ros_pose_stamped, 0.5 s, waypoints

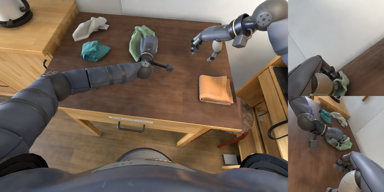R 518 -229 933, 0 0 -100, 64 77 0, 50, tips 15 14 124, 21 79 125, 4 79 125, -12 80 122, -27 82 110. L 674 -50 838, 70 -12 -71, -70 12 -71, 0, tips 16 -39 125, 22 -52 126, 4 -50 125, -12 -47 122, -27 -49 109. Base. Head 0 62. Camera 115 0 1347, 47 0 -88, 0 -100 0
right_pose: {position: {x: 0.5180, y: -0.2288, z: 0.9328}, orientation: {x: -0.342, y: -0.940, z: 0.002, w: 0.001}}
right_gripper: {position: 0.0501}
right_thumb: {thumb_x: 0.0150, thumb_y: 0.0141, thumb_z: 0.1240}
right_index: {index_x: 0.0211, index_y: 0.0793, index_z: 0.1253}
right_middle: {middle_x: 0.0042, middle_y: 0.0792, middle_z: 0.1251}
right_ring: {ring_x: -0.0121, ring_y: 0.0803, ring_z: 0.1218}
right_little: {little_x: -0.0272, little_y: 0.0816, little_z: 0.1097}
left_pose: {position: {x: 0.6740, y: -0.0497, z: 0.8375}, orientation: {x: -0.596, y: 0.705, z: -0.294, w: 0.247}}
left_gripper: {position: 0.0000}
left_thumb: {thumb_x: 0.0157, thumb_y: -0.0392, thumb_z: 0.1252}
left_index: {index_x: 0.0224, index_y: -0.0525, index_z: 0.1263}
left_middle: {middle_x: 0.0042, middle_y: -0.0503, middle_z: 0.1251}
left_ring: {ring_x: -0.0123, ring_y: -0.0474, ring_z: 0.1220}
left_little: {little_x: -0.0272, little_y: -0.0490, little_z: 0.1093}
base: {forward: 0.0000, left: 0.0000, turn_left: 0.000}
head: {pan: 0.000, tilt: 1.082}

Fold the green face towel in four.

right_pose: {position: {x: 0.5180, y: -0.2287, z: 0.9328}, orientation: {x: -0.342, y: -0.940, z: 0.002, w: 0.001}}
right_gripper: {position: 0.0502}
right_thumb: {thumb_x: 0.0151, thumb_y: 0.0139, thumb_z: 0.1240}
right_index: {index_x: 0.0211, index_y: 0.0788, index_z: 0.1256}
right_middle: {middle_x: 0.0042, middle_y: 0.0788, middle_z: 0.1255}
right_ring: {ring_x: -0.0121, ring_y: 0.0801, ring_z: 0.1218}
right_little: {little_x: -0.0272, little_y: 0.0815, little_z: 0.1097}
left_pose: {position: {x: 0.6727, y: -0.0516, z: 0.8434}, orientation: {x: -0.584, y: 0.712, z: -0.311, w: 0.236}}
left_thumb: {thumb_x: 0.0199, thumb_y: -0.0758, thumb_z: 0.1064}
left_index: {index_x: 0.0185, index_y: -0.0303, index_z: 0.1163}
left_middle: {middle_x: 0.0049, middle_y: -0.0418, middle_z: 0.1200}
left_ring: {ring_x: -0.0123, ring_y: -0.0476, ring_z: 0.1219}
left_little: {little_x: -0.0271, little_y: -0.0498, little_z: 0.1093}
base: {forward: 0.0002, left: 0.0000, turn_left: 0.000}
